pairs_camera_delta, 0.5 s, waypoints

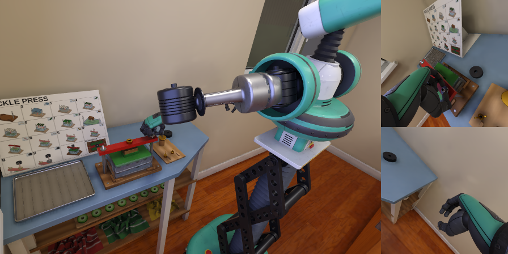R 251 -109 1336, -15 85 51, -76 -43 48, 18, tips 15 30 125, 24 63 125, 6 63 126, -10 40 66, -21 39 60. L -174 43 969, -14 85 52, 96 -2 29, 8, tips 17 -30 106, 18 -62 108, 6 -45 65, -10 -42 58, -22 -41 52. Base. Camera 718, 15 -84 -52

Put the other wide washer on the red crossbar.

R: position x=+0 y=+0 z=+0 grip=+1 thumb thumb_x=+0 thumb_y=-1 thumb_z=+0 middle middle_x=+0 middle_y=+1 middle_z=+0 ring ring_x=+0 ring_y=+0 ring_z=+0 little little_x=+0 little_y=+0 little_z=+0 | L: position x=+0 y=+3 z=+2 rotation rx=+0.5 ry=-0.2 rz=+0.5 grip=-4 thumb thumb_x=+0 thumb_y=-2 thumb_z=+0 index index_x=+1 index_y=+4 index_z=-2 middle middle_x=+0 middle_y=+0 middle_z=+0 ring ring_x=+0 ring_y=+0 ring_z=+0 little little_x=+0 little_y=+0 little_z=+0 | base forward=+0 left=+0 turn_left=+0.0
